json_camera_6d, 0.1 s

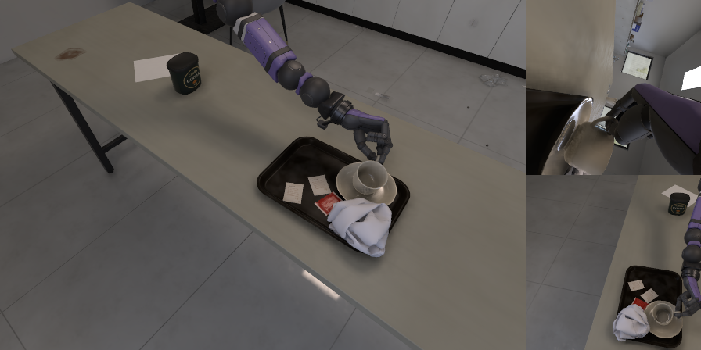R 287 -37 771, 20 95 -25, 98 -20 2, 0, tips 17 44 120, 24 51 120, 6 48 121, -8 29 64, -17 31 57. Base. Camera 1449, -1 -64 -77
{"arm": {"position": [0.287, -0.037, 0.771], "rotation": [0.029, 0.252, 0.967, 0.980, -0.198, 0.022], "gripper": 0.000, "thumb": [0.017, 0.044, 0.120], "index": [0.024, 0.051, 0.120], "middle": [0.006, 0.048, 0.121], "ring": [-0.008, 0.029, 0.064], "little": [-0.017, 0.031, 0.057]}, "base": [0.000, 0.000, 0.000]}

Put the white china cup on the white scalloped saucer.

{"arm": {"position": [0.288, -0.036, 0.771], "rotation": [0.017, 0.260, 0.965, 0.981, -0.189, 0.034], "gripper": 0.000, "thumb": [0.018, 0.064, 0.110], "index": [0.020, 0.040, 0.115], "middle": [0.005, 0.040, 0.117], "ring": [-0.008, 0.029, 0.063], "little": [-0.016, 0.031, 0.058]}, "base": [0.000, 0.000, 0.000]}
